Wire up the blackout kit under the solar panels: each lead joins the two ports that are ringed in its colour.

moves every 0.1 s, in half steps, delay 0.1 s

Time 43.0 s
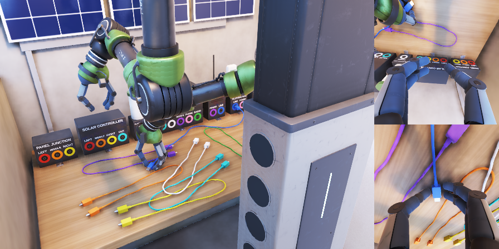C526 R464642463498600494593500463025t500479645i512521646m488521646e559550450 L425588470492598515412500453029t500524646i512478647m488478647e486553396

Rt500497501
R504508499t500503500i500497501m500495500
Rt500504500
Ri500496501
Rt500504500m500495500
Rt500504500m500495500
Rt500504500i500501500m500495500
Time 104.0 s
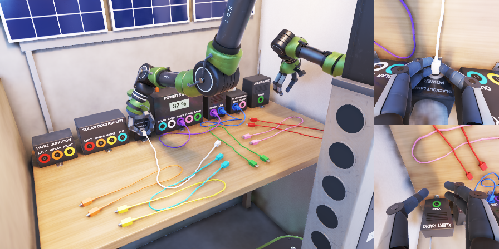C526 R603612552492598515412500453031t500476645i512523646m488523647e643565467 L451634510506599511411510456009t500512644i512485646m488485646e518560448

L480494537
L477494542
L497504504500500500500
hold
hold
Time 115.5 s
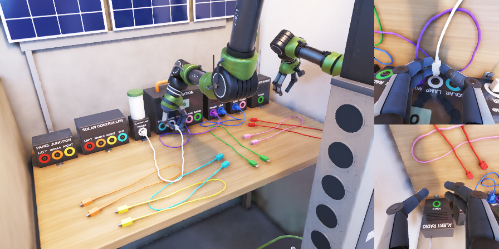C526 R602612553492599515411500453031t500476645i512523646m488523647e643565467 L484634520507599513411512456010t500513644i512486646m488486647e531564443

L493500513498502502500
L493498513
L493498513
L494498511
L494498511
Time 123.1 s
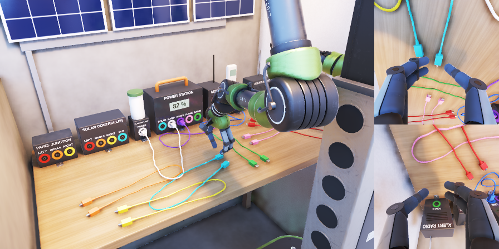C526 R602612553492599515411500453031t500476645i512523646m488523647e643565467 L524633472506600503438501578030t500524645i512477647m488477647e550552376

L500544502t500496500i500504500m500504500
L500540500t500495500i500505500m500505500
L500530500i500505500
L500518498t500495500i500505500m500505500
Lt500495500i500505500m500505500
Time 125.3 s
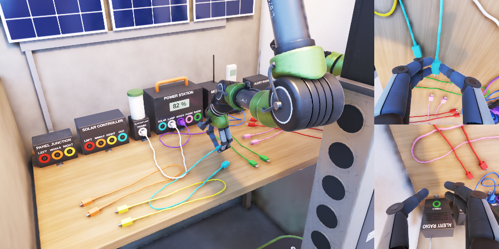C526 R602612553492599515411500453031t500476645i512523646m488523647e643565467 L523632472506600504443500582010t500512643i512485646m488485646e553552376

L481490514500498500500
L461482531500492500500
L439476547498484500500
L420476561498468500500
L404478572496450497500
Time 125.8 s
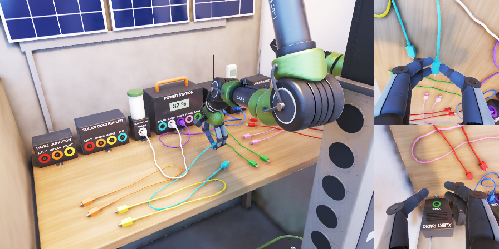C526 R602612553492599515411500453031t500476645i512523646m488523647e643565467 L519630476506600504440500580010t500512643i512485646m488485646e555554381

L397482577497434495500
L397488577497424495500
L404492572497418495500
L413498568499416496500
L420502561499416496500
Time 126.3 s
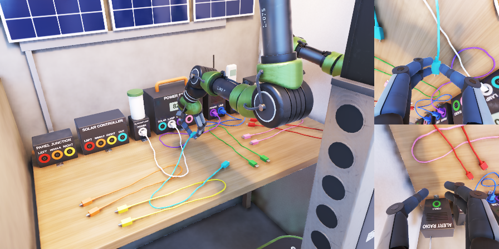C526 R602612553492599515411500453031t500476645i512523646m488523647e643565467 L499627491508600505412505548010t500512643i512485646m488485646e550563404

L426506554499416496500t500466477m500535479
L432508554501416494500
L434512552501414494500
L439516551503418495500
L445520550503426496500
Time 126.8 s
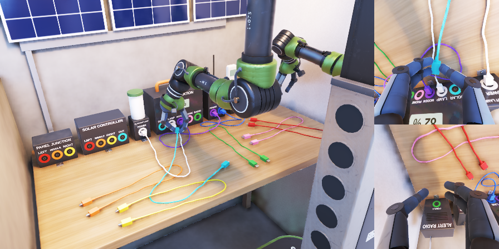C526 R602612553492599515411500453031t500476645i512523646m488523647e643565467 L484629503508599509401509492010t500512643i512485646m488485646e539566424

L454524548502442498500
L465524544500460498500
L475520534500476500500
L486512520
hold
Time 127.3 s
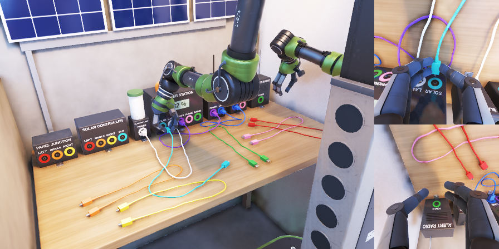C526 R602612553492599515411500453031t500476645i512523646m488523647e643565467 L475633513506599513412512455010t500512643i512485646m488485646e530564439

Lt500466478i500535479
hold
hold
hold
L499498504
L498498508500502500500
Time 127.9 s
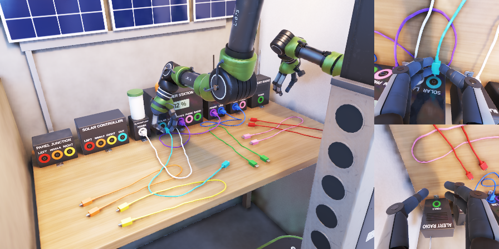C526 R602612553492599515411500453031t500476645i512523646m488523647e643565467 L474634514506599513412511453010t500512643i512485646m488485646e529564441

L496498511
L495498513
L495498513500502500500
L495498513
L496498511
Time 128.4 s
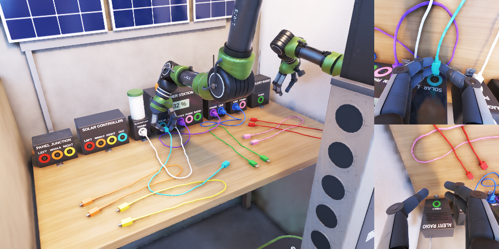C526 R602612553492599515411500453031t500476645i512523646m488523647e643565467 L473634516506599513412511454010t500512643i512485646m488485646e528563443

L494500511
L494500511
L493498513
L493498513
L493496515500500500500
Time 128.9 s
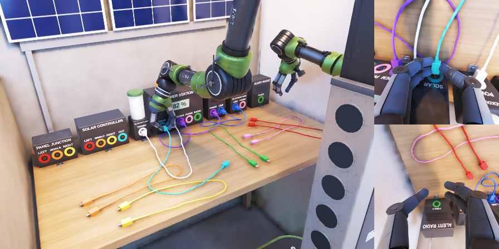C526 R602612553492599515412500453031t500476645i512523646m488523647e643565467 L472634519506599513412511454010t500512643i512485646m488485646e527562445

L492496517t500467479m500535478
L492496519
L490496520
L489496522502500500500
L487494526
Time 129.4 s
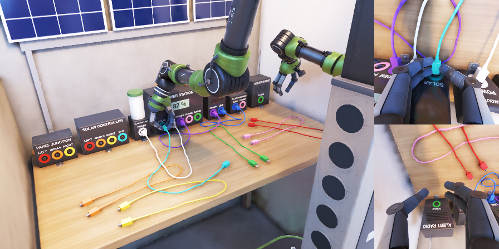C526 R602612552492599515412500453031t500476645i512523646m488523647e643565467 L471634520507599512412511454010t500512643i512486646m488486646e525562448

L487496524t500463474i500533482m500532482
L486494528
L483494531
L480494537
L479494541
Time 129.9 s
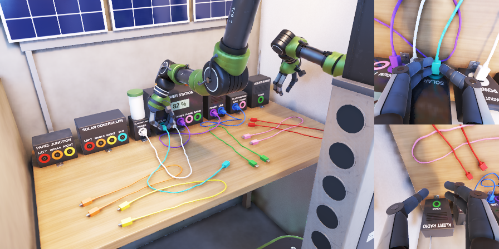C526 R603612552492598515412500453031t500476645i512523646m488523647e643565467 L471634521506599512412511455010t500512643i512485646m488486646e525561449

L497504504500500500500
hold
hold
hold
hold
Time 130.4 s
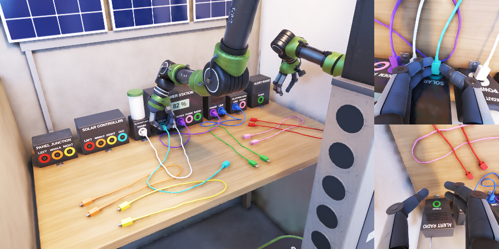C526 R602612553492599515411500454031t500476645i512523646m488523647e643565467 L471635521506599512411511455009t500512643i512485646m488485646e525561448

hold
L502502502
L505502495
L506502493
hold
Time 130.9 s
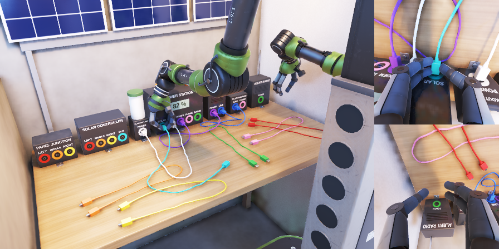C526 R602612553492599515411500453031t500476645i512523646m488523647e643565468 L471635520506599512411511455009t500512643i512485646m488485646e525562448

hold
hold
L502498498500500500500
hold
hold
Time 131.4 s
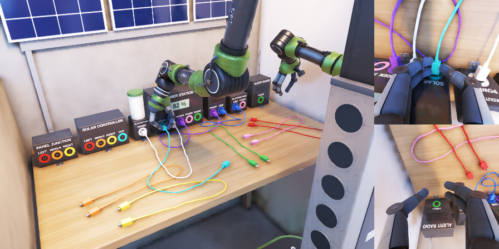C526 R602612553492599515411500453031t500476645i512523646m488523647e643565467 L471635520506599513411511455010t500512643i512485646m488485646e526562447

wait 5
Lt500465476i500532483m500531483
L503500496t500482491i500516494m500516494
L504502493498500500500t500501500i500500501m500500501
Lt500502500i500499500m500499500
Lt500502500i500497500m500497500
Lt500503500i500497499m500497499
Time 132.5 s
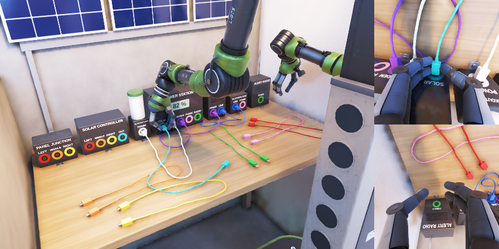C526 R602612553492599515411500453031t500476645i512523646m488523647e643565467 L471635520506599512411511455014t500515644i512484647m488483647e526562447

L501500496
Li500498500
Lt500502501i500498500m500498500
Lt500503501i500498500
Lt500504501
Lt500503501m500499500
L502498498t500503501i500499500m500499500
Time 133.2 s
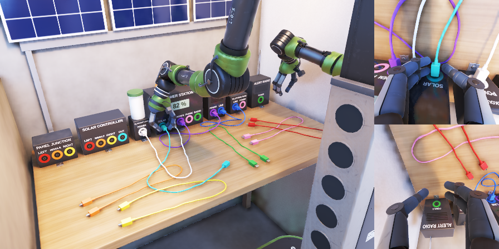C526 R602612553492599515412500453031t500476645i512523646m488523647e643565467 L471635519506599512411511455023t500520644i512480647m488480646e526562447

L502488492500498500500t500503501i500498500m500497500
L501474484500496500500
L493462464500486500500t500502500
L481456443500474502500
L466460416498460502500
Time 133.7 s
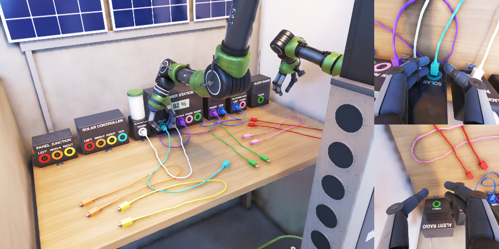C526 R602612553492599515411500453031t500476645i512523646m488523647e643565467 L471632517506599512412511453029t500523646i512478647m488477646e527563445

L452470392498448502500
L443482378495440503500
L438490371495438503500
L436494371495436503500
L437496369495434503500
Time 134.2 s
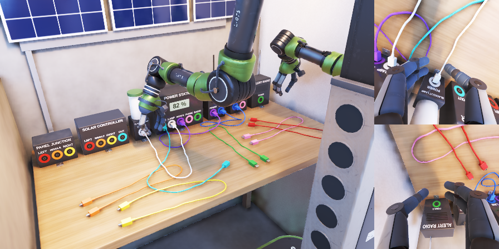C526 R602612553492599515412500453031t500476645i512523646m488523647e643565467 L462627497501599511433509426030t500524645i512477647m488477646e528564437

L436498371495432503500
L437498369493432503500
L436500371494432501500
L436498371494432501500
L436498371494432501500
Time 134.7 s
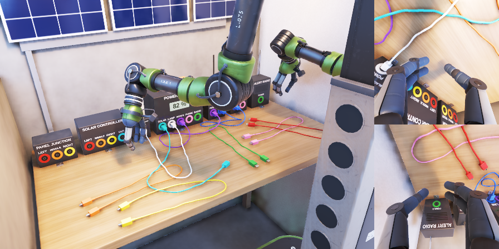C526 R602612553492599515411500453031t500476645i512523646m488523647e643565467 L449626471495600508473506404030t500524645i512477647m488477646e526564433

L436498371494432501500
L436498371494434501500
L436498371494434501500
L436500371494434499500
L436500371494434499500
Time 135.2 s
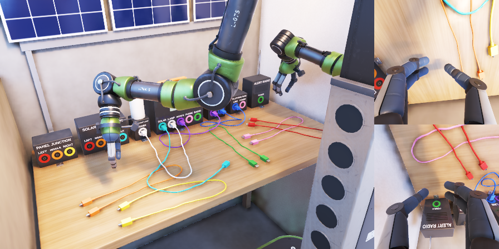C526 R602612553492599515412500453031t500476645i512523646m488523647e643565467 L435626446493600501519503402030t500524645i512477647m488477646e516563432

L439504377496438499500
L445506389496444499500
L457512412496456499500
L470518435498466500500
L484516460498480500500
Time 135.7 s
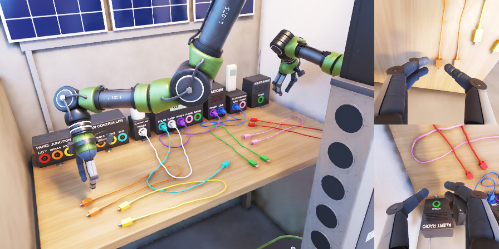C526 R602612553492599515412500453031t500476645i512523646m488523647e643565467 L423628422495600496557500418030t500524645i512477647m488477646e501557428

L492510478
hold
hold
hold
hold
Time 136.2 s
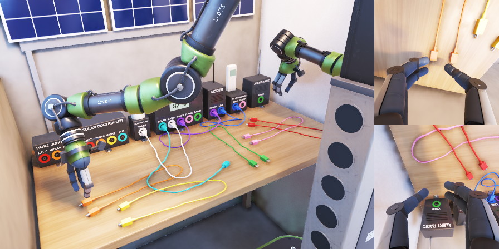C526 R602612553492599515412500453031t500476645i512523646m488523647e643565467 L421630417495600495564499424030t500524645i512477647m488477646e496555427

hold
L504498501
L504498503
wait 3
L502500500
L503518507500508502500
L501538515502514502500
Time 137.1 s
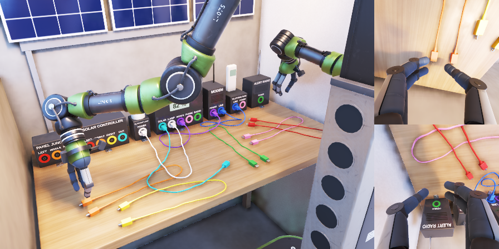C526 R602612553492599515411500453031t500476645i512523646m488523647e643565467 L421630417495600495564499423030t500524645i512477647m488477646e496555427

L503550515502514502500
L502552509t500496500i500504500m500504500
L502542502t500495500i500505500m500505500
L502530500i500505500
L500516500t500495500i500505500m500505500
